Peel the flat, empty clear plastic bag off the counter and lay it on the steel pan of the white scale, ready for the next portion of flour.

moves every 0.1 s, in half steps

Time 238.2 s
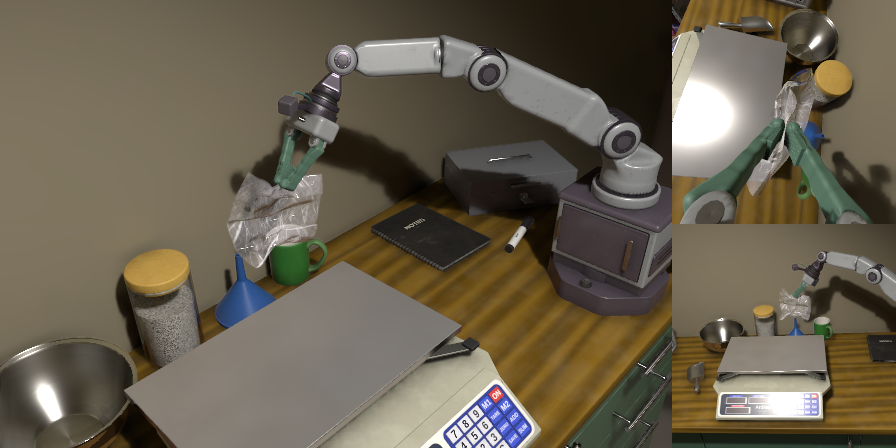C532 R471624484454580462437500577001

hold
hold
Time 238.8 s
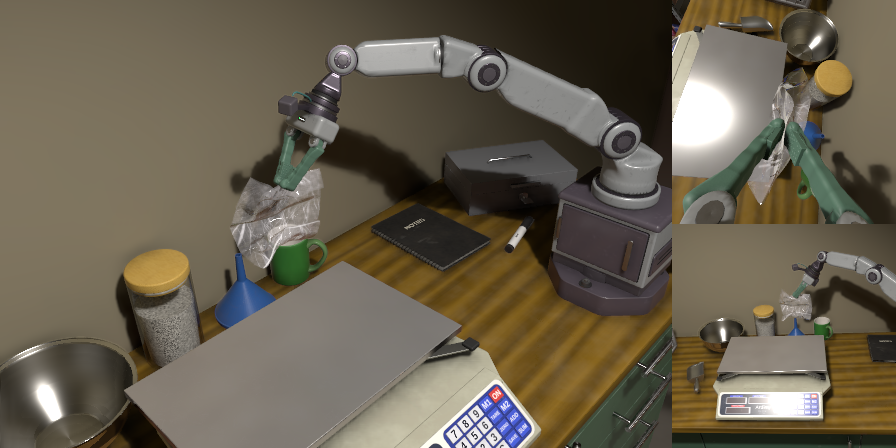C532 R471624484454580462437500577001

hold
hold
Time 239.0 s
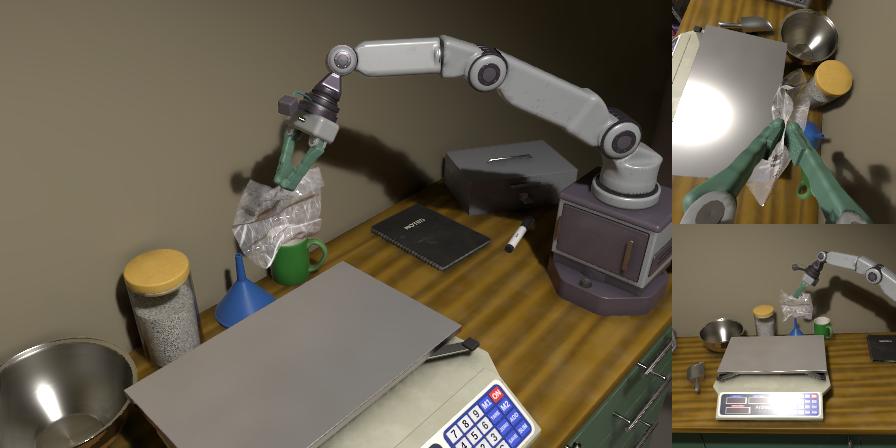C532 R471624484454580462437500577001

hold
hold
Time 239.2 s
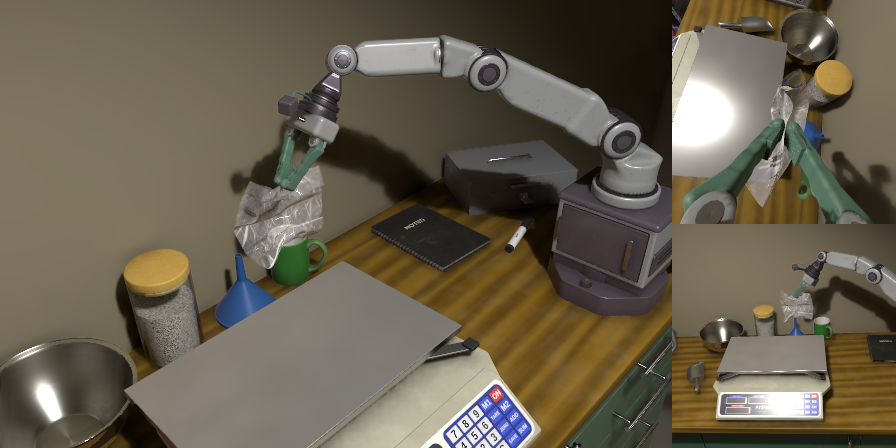C532 R471624484454580462437500577001

hold
hold
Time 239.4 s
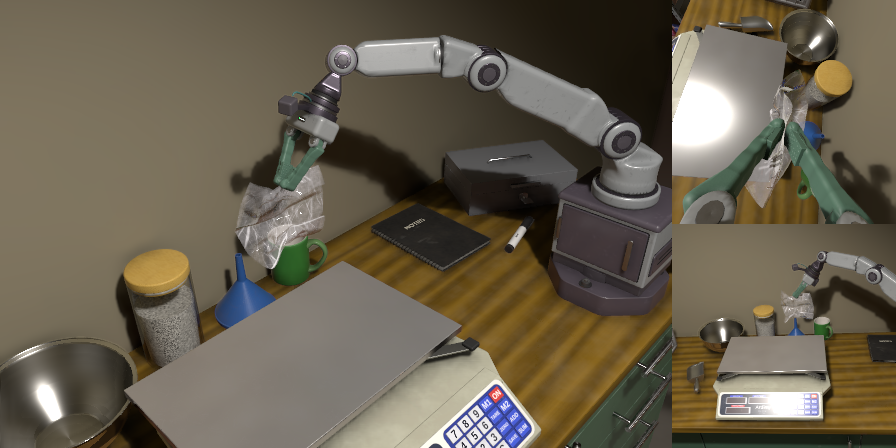C532 R471624484454580462437500577001

hold
hold
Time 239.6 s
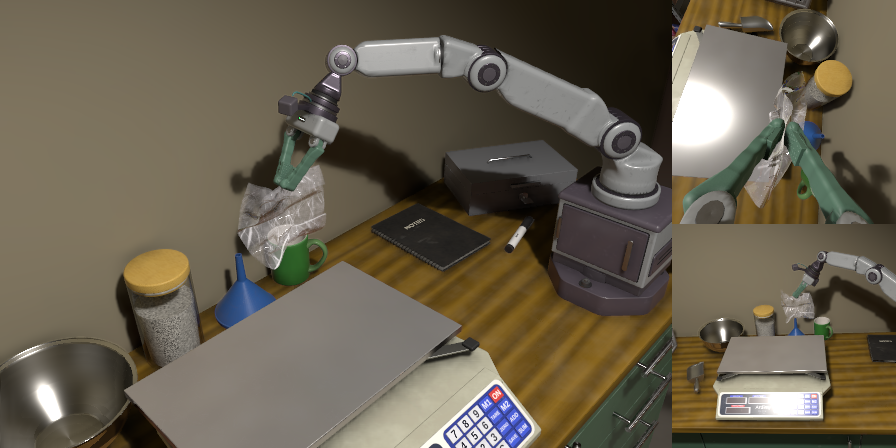C532 R471624484454580462437500577001

hold
hold
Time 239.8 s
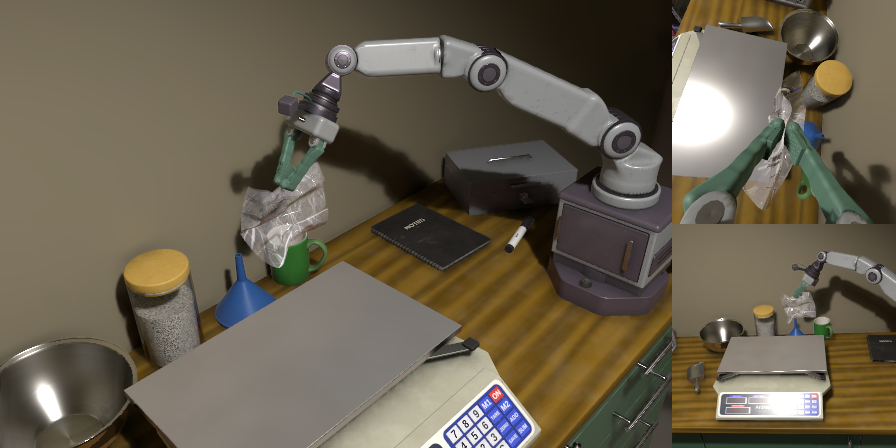C532 R471624484454580462437500577001

hold
hold
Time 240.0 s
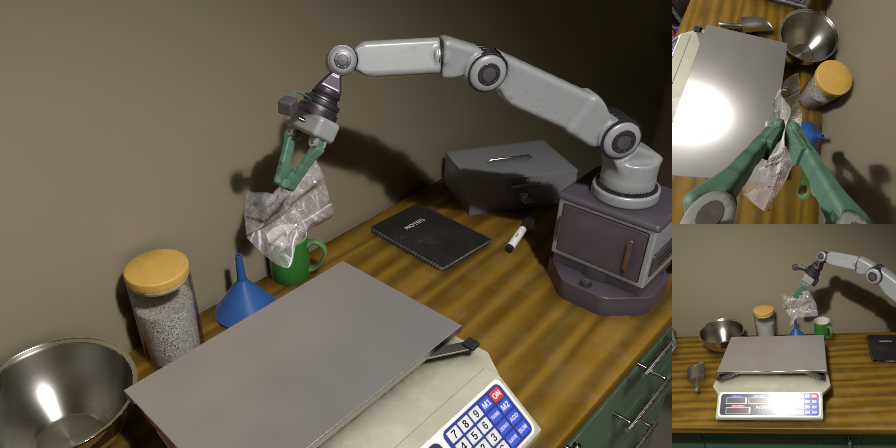C532 R471624484454580462437500577001

hold
hold
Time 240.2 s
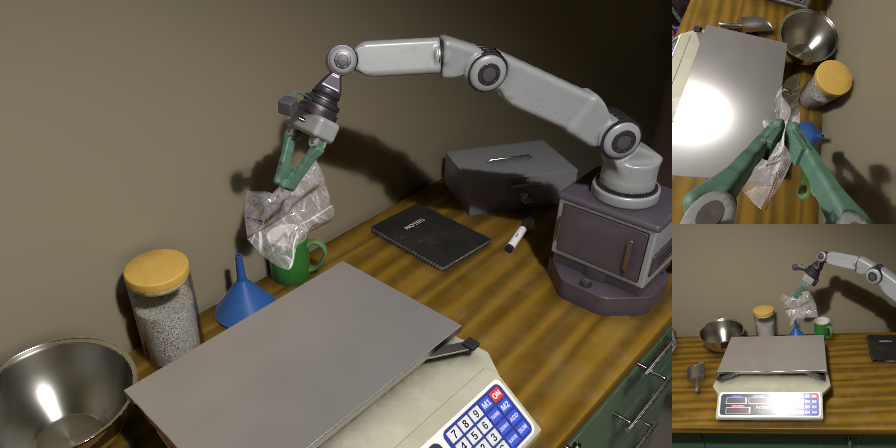C532 R471624484454580462437500577001

hold
hold
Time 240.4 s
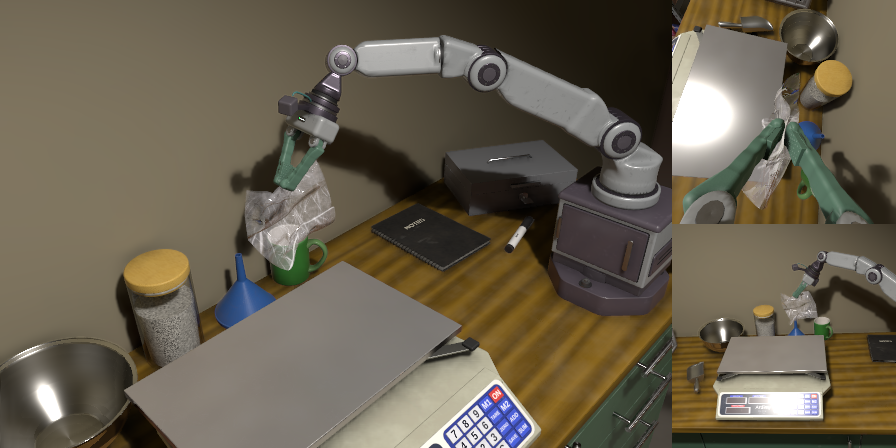C532 R471624484454580462437500577001

hold
hold
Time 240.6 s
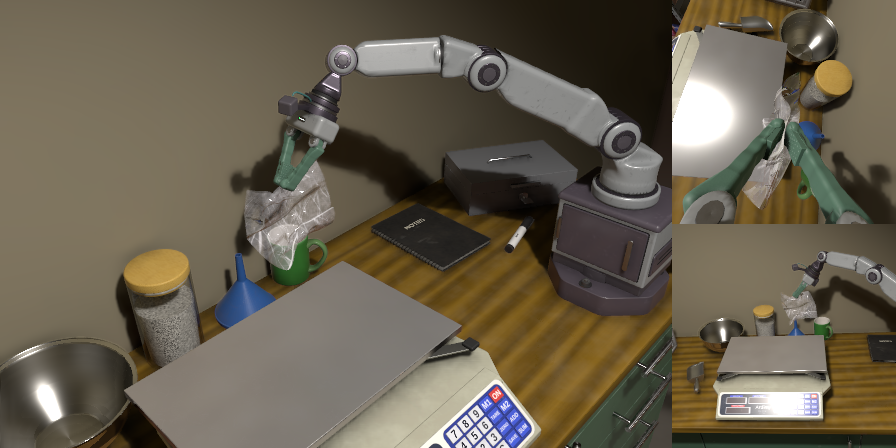C532 R471624484454580462437500577001

hold
hold
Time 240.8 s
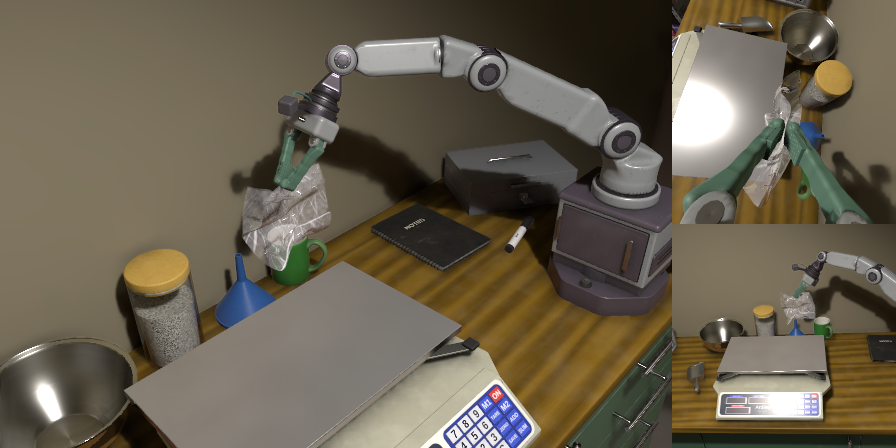C532 R471624484454580462437500577001

hold
hold
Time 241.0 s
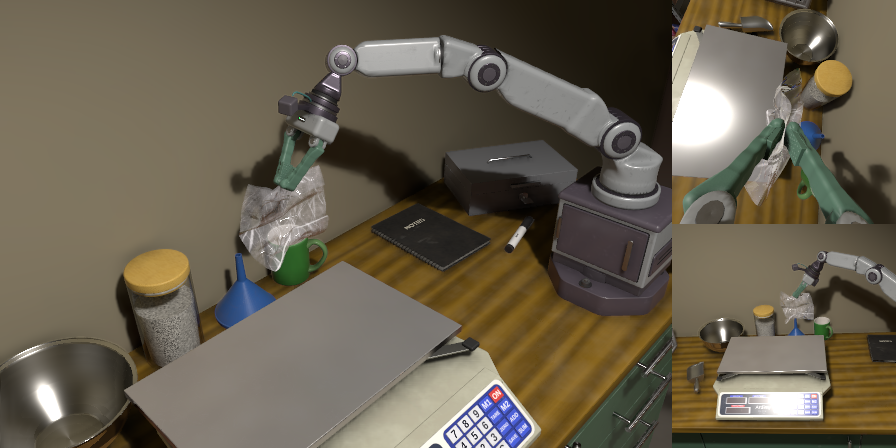C532 R471624484454580462437500577001

hold
hold
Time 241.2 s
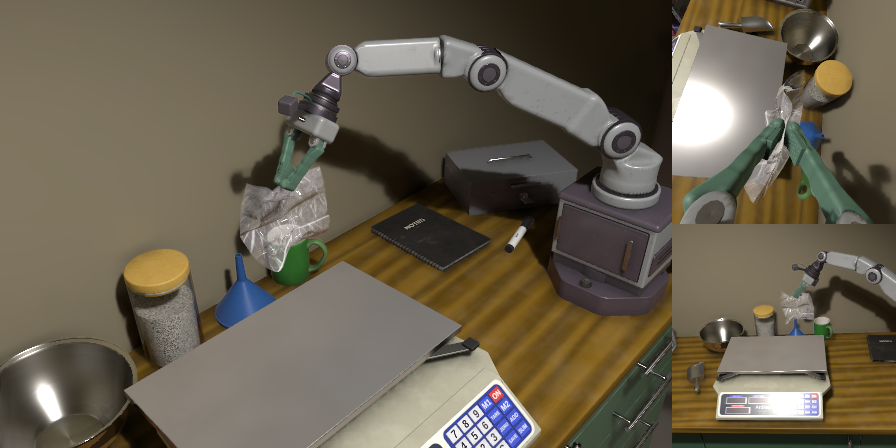C532 R471624484454580462437500577001

hold
hold
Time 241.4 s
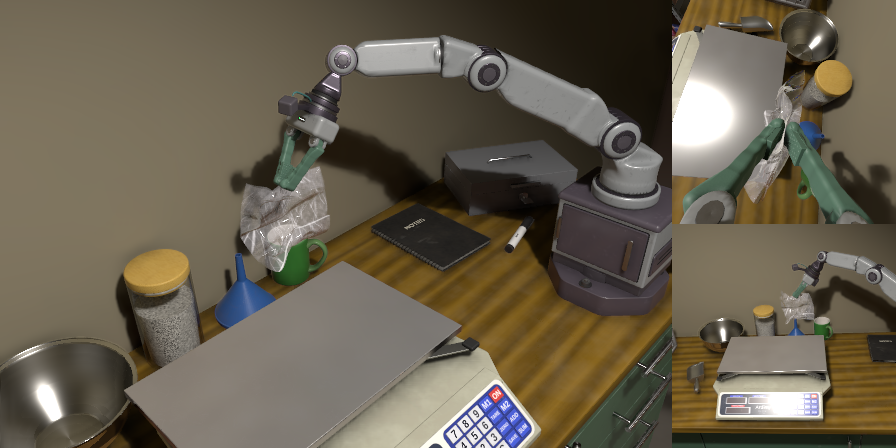C532 R471624484454580462437500577001

hold
hold
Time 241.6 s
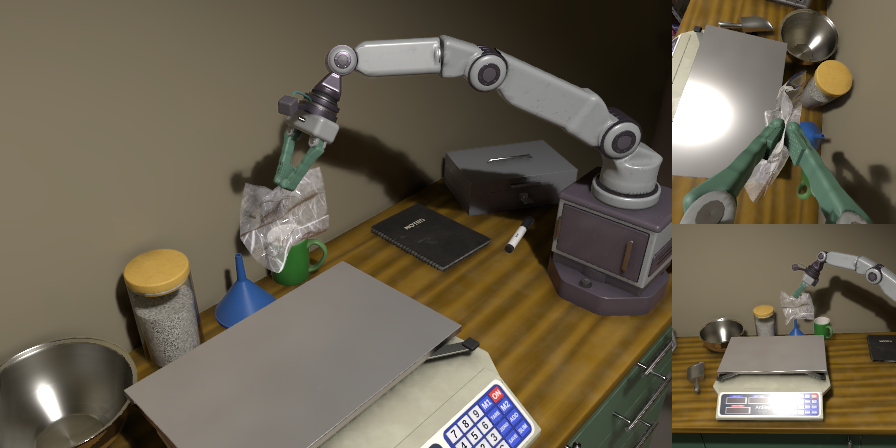C532 R471624484454580462437500577001

hold
hold
